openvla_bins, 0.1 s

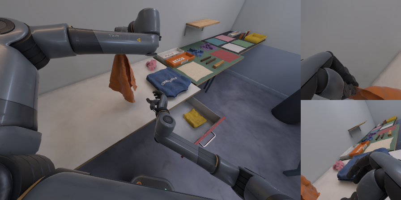R 9 -20 603, -62 -25 74, 69 -61 38, 41, tips 17 18 123, 26 75 124, 6 76 124, -15 75 121. L -147 -253 515, -52 49 70, 52 83 -20, 0, tips 15 -45 123, 24 -51 125, 6 -52 125, -13 -48 121. Base. Head 9 49. Camera 1437, 0 -66 -75

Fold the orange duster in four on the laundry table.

123 128 127 129 136 133 95 128 129 128 128 129 128 128 130 128 128 128 128 130 129 127 129 125 125 0 128 128 128 128 128 128 128 128 128 128 128 128 128 128 128 128 128
